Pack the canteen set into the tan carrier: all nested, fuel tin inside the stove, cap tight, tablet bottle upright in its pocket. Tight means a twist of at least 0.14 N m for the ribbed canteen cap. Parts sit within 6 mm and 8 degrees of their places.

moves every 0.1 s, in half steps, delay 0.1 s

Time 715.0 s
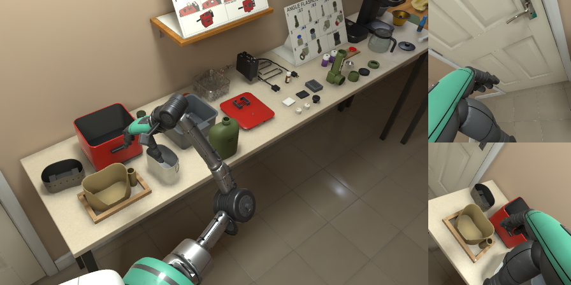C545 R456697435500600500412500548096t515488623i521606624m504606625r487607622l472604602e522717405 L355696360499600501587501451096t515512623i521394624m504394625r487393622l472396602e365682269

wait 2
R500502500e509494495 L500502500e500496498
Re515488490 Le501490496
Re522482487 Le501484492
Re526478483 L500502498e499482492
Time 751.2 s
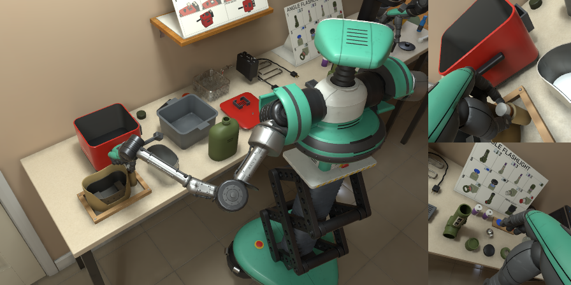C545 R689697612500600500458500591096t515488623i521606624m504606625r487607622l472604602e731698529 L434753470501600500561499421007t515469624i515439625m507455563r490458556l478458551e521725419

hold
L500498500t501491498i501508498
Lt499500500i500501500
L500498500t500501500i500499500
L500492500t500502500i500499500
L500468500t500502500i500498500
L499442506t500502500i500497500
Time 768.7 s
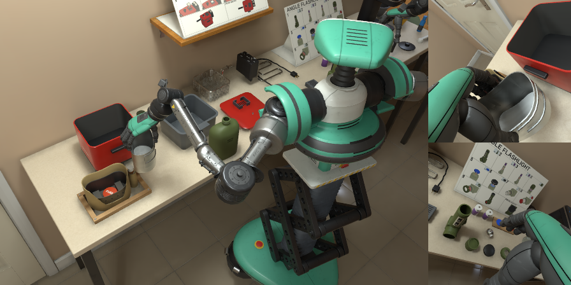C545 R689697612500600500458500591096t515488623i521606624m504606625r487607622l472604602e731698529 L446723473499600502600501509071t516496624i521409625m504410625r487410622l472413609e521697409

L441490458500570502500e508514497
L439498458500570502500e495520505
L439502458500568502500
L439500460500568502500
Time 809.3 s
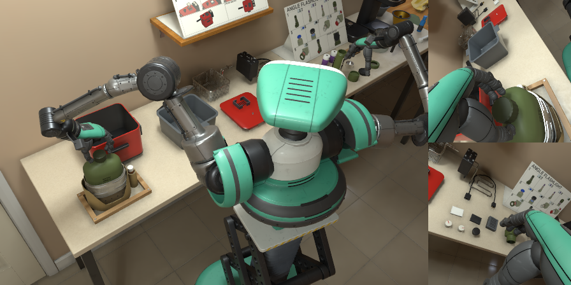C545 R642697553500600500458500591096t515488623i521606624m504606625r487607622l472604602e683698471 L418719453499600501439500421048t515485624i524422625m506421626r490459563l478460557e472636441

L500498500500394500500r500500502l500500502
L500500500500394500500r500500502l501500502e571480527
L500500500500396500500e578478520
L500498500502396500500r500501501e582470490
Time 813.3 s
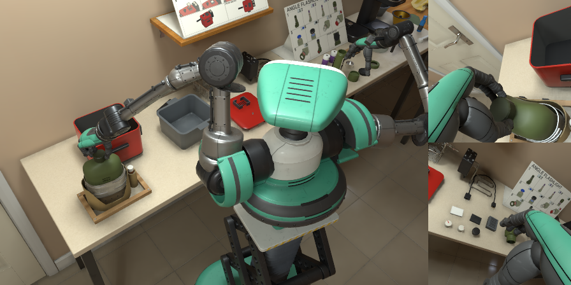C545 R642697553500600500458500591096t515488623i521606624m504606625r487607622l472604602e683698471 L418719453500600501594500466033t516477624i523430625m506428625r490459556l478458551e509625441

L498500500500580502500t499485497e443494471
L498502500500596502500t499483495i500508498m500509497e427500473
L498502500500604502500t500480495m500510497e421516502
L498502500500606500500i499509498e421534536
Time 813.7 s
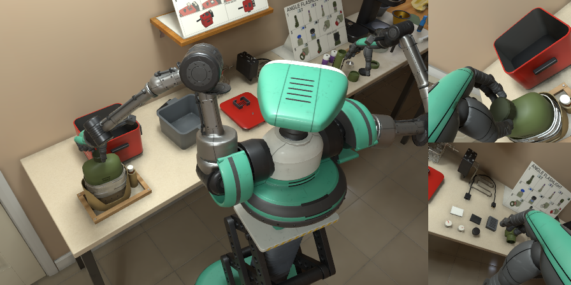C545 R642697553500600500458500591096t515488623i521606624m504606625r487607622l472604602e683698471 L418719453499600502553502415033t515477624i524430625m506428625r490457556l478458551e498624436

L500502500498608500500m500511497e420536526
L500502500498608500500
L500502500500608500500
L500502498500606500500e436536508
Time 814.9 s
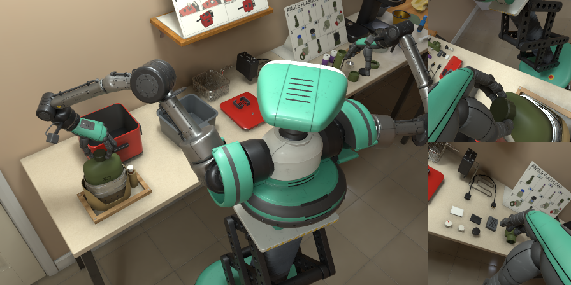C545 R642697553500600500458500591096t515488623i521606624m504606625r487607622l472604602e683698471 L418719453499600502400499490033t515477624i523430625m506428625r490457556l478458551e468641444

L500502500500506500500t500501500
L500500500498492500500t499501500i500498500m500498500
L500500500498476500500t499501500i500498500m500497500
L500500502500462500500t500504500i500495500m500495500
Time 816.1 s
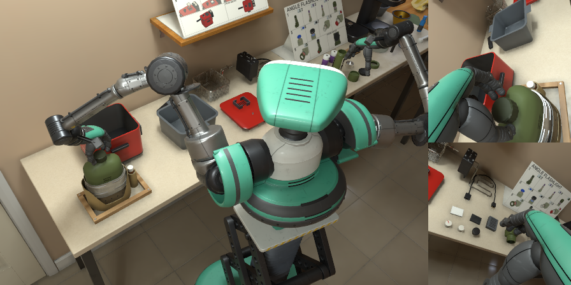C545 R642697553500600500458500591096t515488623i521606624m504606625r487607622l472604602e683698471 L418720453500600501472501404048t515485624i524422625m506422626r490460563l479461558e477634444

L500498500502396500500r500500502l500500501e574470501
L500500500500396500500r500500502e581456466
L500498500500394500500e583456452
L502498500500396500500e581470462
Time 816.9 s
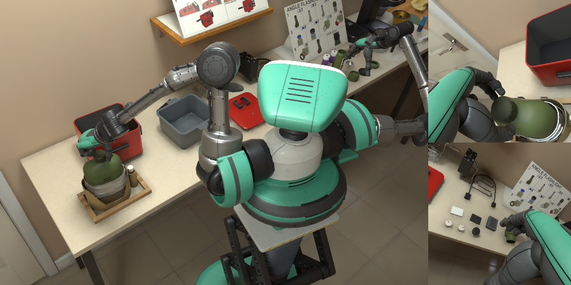C545 R642697553500600500458500591096t515488623i521606624m504606625r487607622l472604602e683698471 L418720453500600502594501465048t515485624i524422625m506422626r490460566l478461560e508625442

L499498504498444500500e543546576
L500500502500448498500e528532546
L500500500500450498500e512512516
L498500498500458500500e504502502
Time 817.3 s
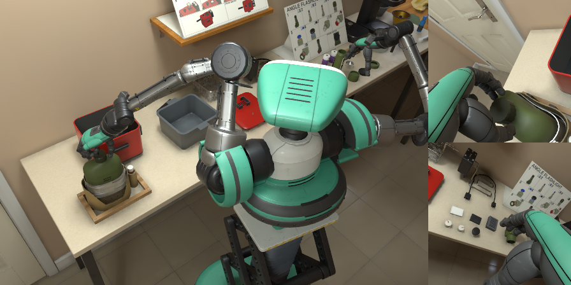C545 R642697553500600500458500591096t515488623i521606624m504606625r487607622l472604602e683698471 L418720453500600501600500505048t515485624i524422625m506422626r490460566l478461560e516633455

L498498500502472502500e502500500
L500500500500484500500e500500502
hold
hold
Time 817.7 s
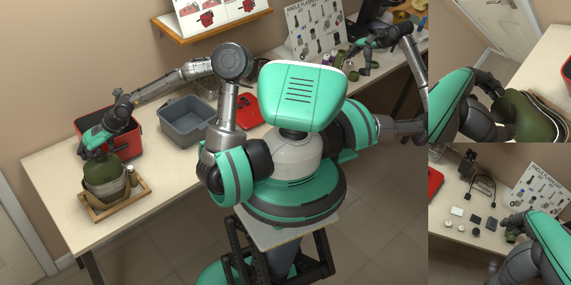C545 R642697553500600500458500591096t515488623i521606624m504606625r487607622l472604602e683698471 L418719453499600501597500523048t515485624i524422625m506422626r490460566l478461560e517633456

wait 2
Lt500495500i500505500m500505500
Lt500489500i500510500m500511500
Lt500488500i500511500m500512500
Lt500496499i500501500m500502499
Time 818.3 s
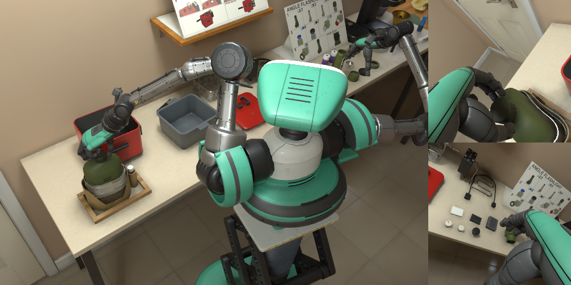C545 R642697553500600500458500591096t515488623i521606624m504606625r487607622l472604602e683698470 L418719453500600501597500523039t515481625i524426625m506426626r490460566l478461560e517633456

Lt500489497i499501499m500503497r500500498l501500498
Lt501482495i499504498m500506496r500500497
Lt501487497i499505499m500506498l501500497
Lt501487498i500507499m500509498r500500497
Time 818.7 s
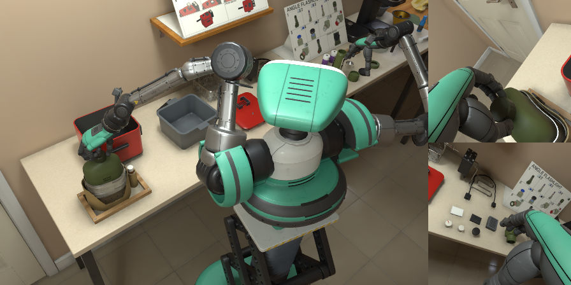C545 R642697553500600500458500591096t515488623i521606624m504606625r487607622l472604602e683698470 L418720453500600501597500523034t515477624i523428625m506427625r490460564l479461558e517633456

L500498500500502500500r500500497l501500498
L500500500502508500500l500500498
L500500498502518500500i499506499r500500497l500500498e485474458
L502502498500530500500
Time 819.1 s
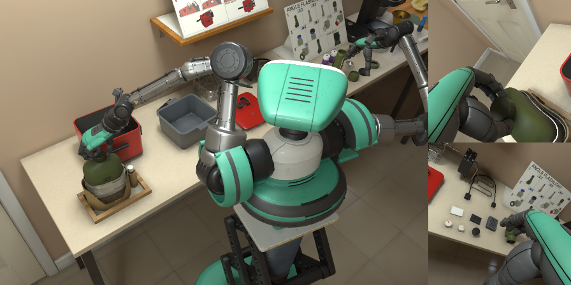C545 R642697553500600500458500591096t515488623i521606624m504606625r487607622l472604602e683698470 L418720453499600501598500521034t516477624i524429625m506428625r490460561l479461555e516632454

L502502498500538500500t500486497r500499497l500499498e474464432
L502502500500540500500l500499498e478476451
L500502500500538500500t500483495i499508498m500509497r500499498l500499498e485490478
L500502500498536500500t500481495i499509498m500510497r500499498l500499498e489496493
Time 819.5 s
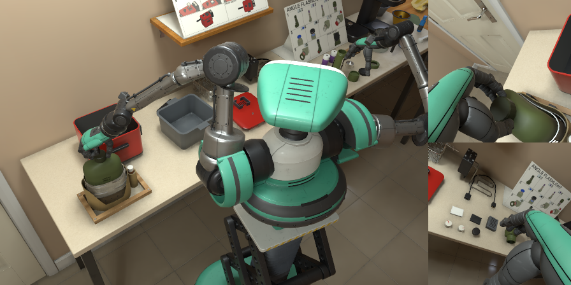C545 R642697553500600500458500591096t515488623i521606624m504606625r487607622l472604602e683698471 L418720453500600502600500496034t516477624i524429625m506428625r490459558l478460553e512625442

L500502500500540500500t500480495m500511497e485496492
L500502500500550500500r500499499l500499499e477496487
L498502500500558502500r500498499e468494482
L498500500500564502500e461494477
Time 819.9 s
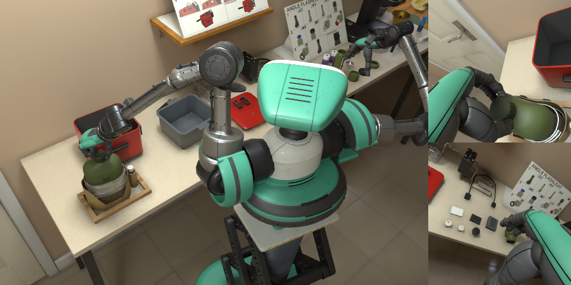C545 R642697553500600500458500591096t515488623i521606624m504606625r487607622l472604602e683698471 L418720453500600502594501467033t516477624i524429625m506428625r490458556l478459551e509625441

L498502500500580500500e443494471
L498502500500594500500t500483495i499508498m500509497e429502475
L498502500500602502500t500481495m500510497e423516506
L498502500500604502500t500480495i499509498e422534543
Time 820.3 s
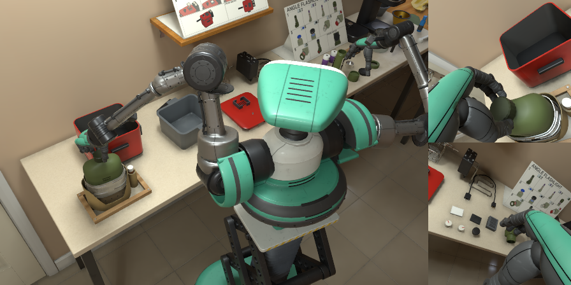C545 R642697553500600500458500591096t515488623i521606624m504606625r487607622l472604602e683698471 L418720453500600501569501428033t516477624i524429625m506428625r490457556l478458551e498624436

L500502500500604502500e421538536
L500502502500604500500
L500502500498604500500
L500504498498602500500
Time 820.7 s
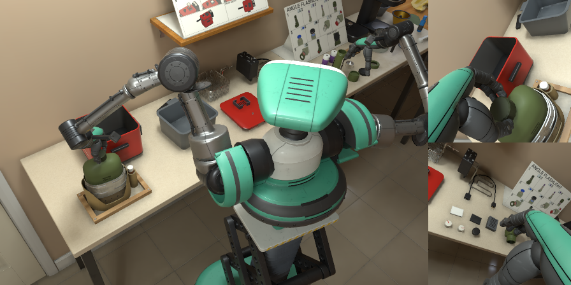C545 R642697553500600500458500591096t515488623i521606624m504606625r487607622l472604602e683698471 L418720454499600502492502400033t516477624i524430625m506428625r490457556l478458551e482630441

L500504498500594500500e450534512
L500502500500584500500
L502502502498568500500
L502502502498552500500
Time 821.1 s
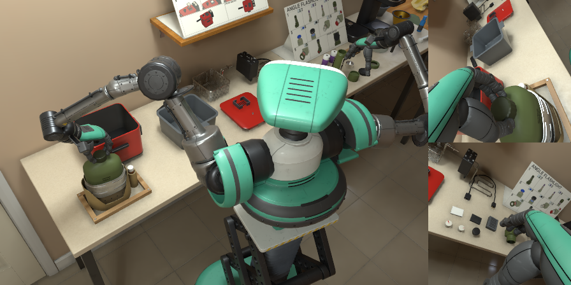C545 R642697553500600500458500591096t515488623i521606624m504606625r487607622l472604602e683698470 L418720453499600502431501428033t519477624i524430625m506429625r490457556l478458551e472636441

L502502500498536500500t494480494
L502502500498522500500
L500502502498512500500t491481494
L500502502
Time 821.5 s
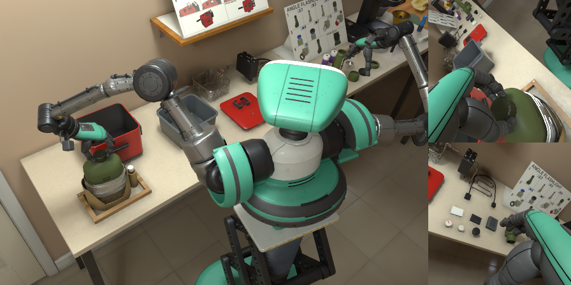C545 R642697553500600500458500591096t515488623i521606624m504606625r487607622l472604602e683698471 L418720453499600502414500449032t521476624i524430625m506430625r490457556l478458551e469639443

hold
Lt490481494
hold
L500500502500490500500
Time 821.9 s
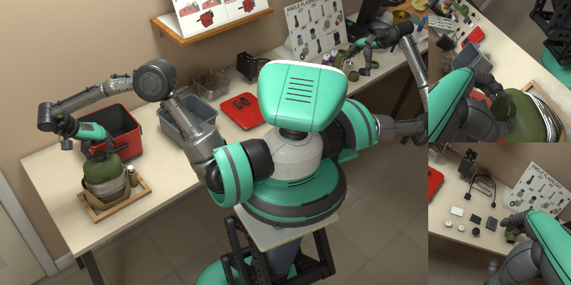C545 R642697553500600500458500591096t515488623i521606624m504606625r487607622l472604602e683698471 L418720453499600502413500451032t520477624i524430625m506430625r490457556l478458551e469639443

L500498502498478498500
L500496502498472500500
L500496502498472500500
L502494502500470500500
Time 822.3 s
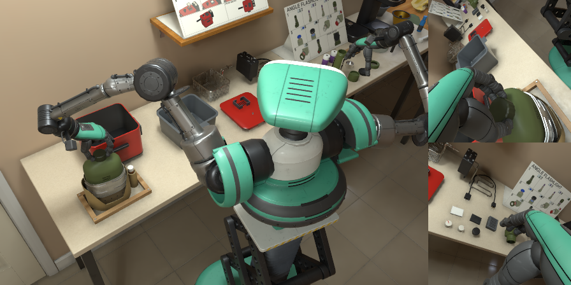C545 R642697553500600500458500591096t515488623i521606624m504606625r487607622l472604602e683698471 L418720453500600501421500439032t515477624i524431625m506428625r490457556l478458551e470638443

L502494502500470500500t498481496i499506499m500512497
L500496502500472500500
L500498500498474500500t502482496m500513496
L500500500498478500500t504488497i499503499m500511496e509492495
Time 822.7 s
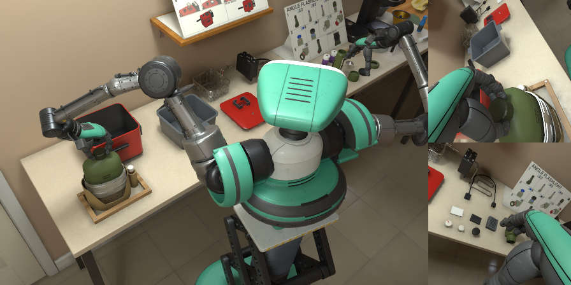C545 R642697553500600500458500591096t515488623i521606624m504606625r487607622l472604602e683698471 L418719454500600501435501424032t510476624i524431625m507426626r490457556l478458551e473637443

L500500500500484500500
Lt505485497i499504499
L500498500t503486497i499503499m499509497
hold
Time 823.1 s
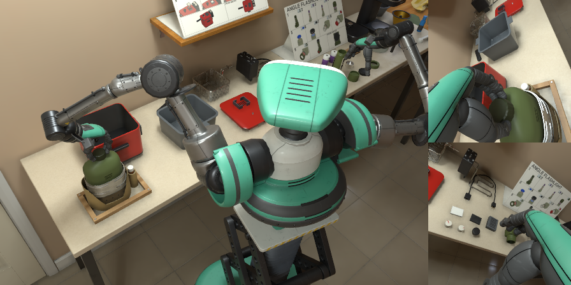C545 R642697553500600500458500591096t515488623i521606624m504606625r487607622l472604602e683698471 L418719454500600501445501416033t512477624i524431625m507427625r490457556l478458551e474635443

Lt503484496i499504499m499510497
Lt504481496i499506499m499512497
L500498498500506500500t504480495
L501496496500514500500t505480495m500512496
L501498496500518500500i499507498
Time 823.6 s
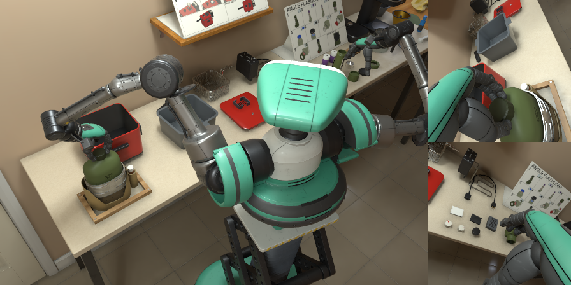C545 R642697553500600500458500591096t515488623i521606624m504606625r487607622l472604602e683698471 L418719454500600501442501418033t513477624i523431625m506427626r490457556l478458551e474635442

L500500498500518500500
L500502498500514500500t501487497i499504499m500509498
L500502498500510500500t500487497m500508498
L500500498500506500500
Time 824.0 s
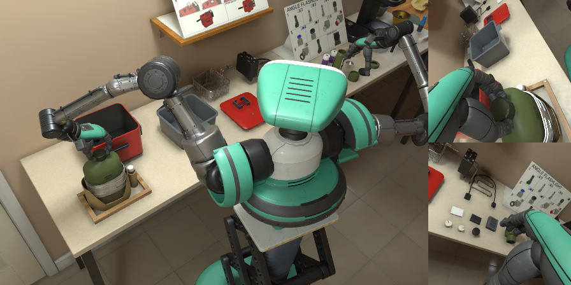C545 R642697553500600500458500591096t515488623i521606624m504606625r487607622l472604602e683698471 L418720453500600501433501426033t516477624i523430625m507428625r490457556l478458551e472636442

hold
hold
L502474500t500493499i500503500m500505499
L501450496500498500500t500499500i500501500m500501500
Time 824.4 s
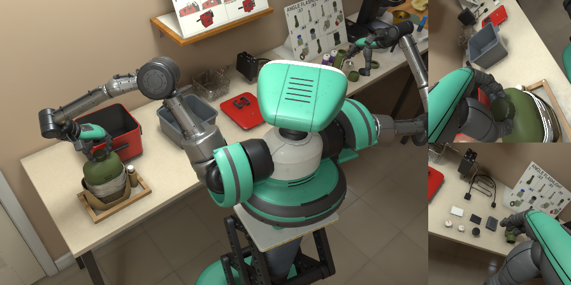C545 R642697553500600500458500591096t515488623i521606624m504606625r487607622l472604602e683698471 L418719453500600501432501427033t516477624i523430625m507428625r490457556l478458551e472637442

L493444479500480500500t500501500i500499500m500499500
L485454460500460500500t500501500i500498500m500498500
L477468445500446500500t500501500i500497500m500498500e511482475
L474482438500438500500t500502500i500497500m500498500e509486475
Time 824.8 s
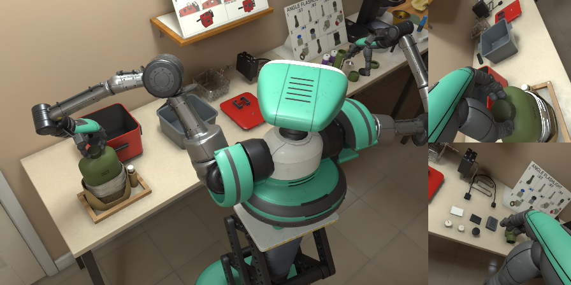C545 R642697553500600500458500591096t515488623i521606624m504606625r487607622l472604602e683698471 L416709448500600501447501415037t516479624i524428625m507425626r490457556l478458551e475634440

L474490436500436500500t500508500i500492500m500493499r500501502l500501501e505496495
L474492436498436500500t500513500i500487500m500487499r500502506l501502505e502504514
L474492438498436500500t499511500m499488499r500502505l500501504e497512526
L473492440498438500500m499493499r500503505l501502504e495514526
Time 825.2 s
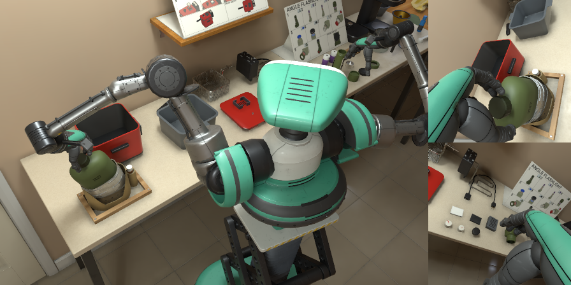C545 R642697553500600500458500591096t515488623i521606624m504606625r487607622l472604602e683698471 L411706434501600501491501400058t516488625i524418625m507412625r490459559l478460554e476632438

L476492449500448502500r500502504l501502503e498510516
L483494460500460502500t500501500m499502499l501501503e499502504
L491498475498478500500m500505500
L497500490498492500500m500505501r500500502
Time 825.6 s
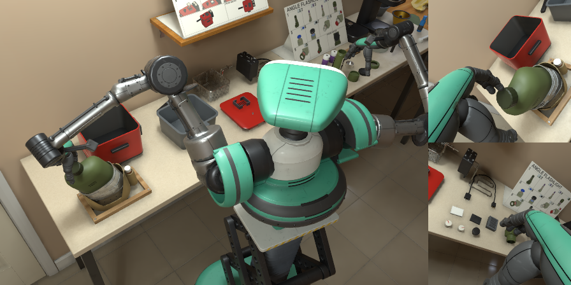C545 R642697553500600500458500591096t515488623i521606624m504606625r487607622l472604602e683698471 L407705424500600501526501403067t515492624i524413625m506409624r491461564l479462558e475634442

L498502500r500499501l500500501
Lr500499501l500500501
Lr500499501l500500501
hold
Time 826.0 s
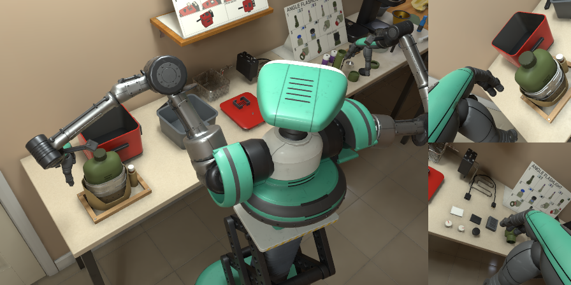C545 R642697553500600500458500591096t515488623i521606624m504606625r487607622l472604602e683698471 L406705424500600501528501404064t515493624i524414625m506413625r491460565l479461559e475634442

hold
hold
hold
hold
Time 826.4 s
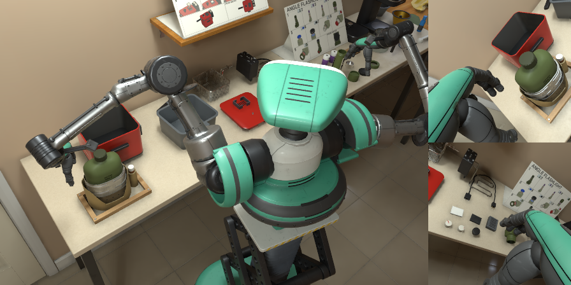C545 R642697553500600500458500591096t515488623i521606624m504606625r487607622l472604602e683698471 L406705424500600501527501404064t515493624i524414625m506413625r491460566l479461559e475634442

hold
hold
hold
hold
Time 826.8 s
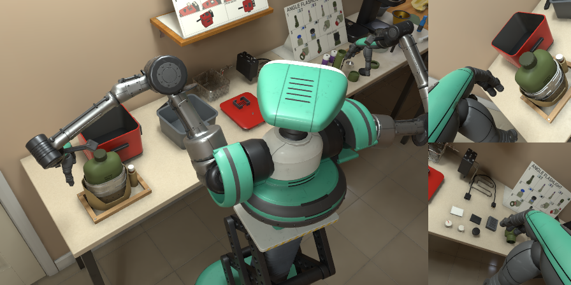C545 R642697553500600500458500591096t515488623i521606624m504606625r487607622l472604602e683698471 L406705424500600501527501404064t515493624i524414625m506413625r491460566l479461559e475634442

done
